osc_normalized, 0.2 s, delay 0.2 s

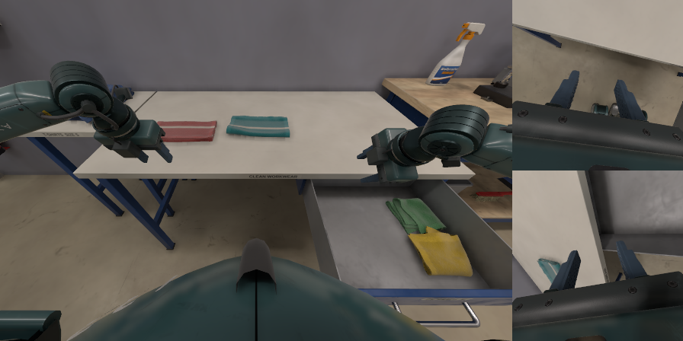R 437 -293 932, 50 1 -87, -87 -1 -50, 55. L 446 262 960, 34 0 -94, 0 -100 0, 54. Base. Head 0 46. Camera 110 0 1257, 70 0 -72, 0 -100 0

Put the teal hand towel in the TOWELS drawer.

[0.000, 0.000, 0.000, 0.000, 0.000, 0.000, -0.01, 0.000, 0.000, 0.000, 0.000, 0.000, 0.000, 0.01, 0.071, 0.066, -0.001, 0.000, 0.000]
